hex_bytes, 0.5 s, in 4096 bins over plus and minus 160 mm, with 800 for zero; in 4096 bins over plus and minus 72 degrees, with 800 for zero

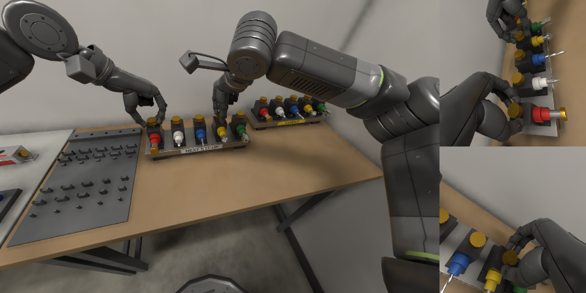R 20 253 378, 0 100 0, -21 0 98, 24, tips 15 27 125, 24 66 125, 6 65 125, -10 40 58, -22 41 53. L -171 252 329, 0 100 0, -76 -1 -65, 23, tips 15 -28 124, 25 -66 126, 6 -66 125, -9 -40 59, -21 -40 53. Base. Head -15 31. Camera 361, 5 72 69, 100 -7 0

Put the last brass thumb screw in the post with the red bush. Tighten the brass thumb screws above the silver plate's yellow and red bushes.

7F780080580A7FC1F2B3280D7F08027FF81380180081180F8017F38387FD8008258027F98067F97F8202B458008107FF7F57D08008027DE8017F48018347FD801826800800800800800
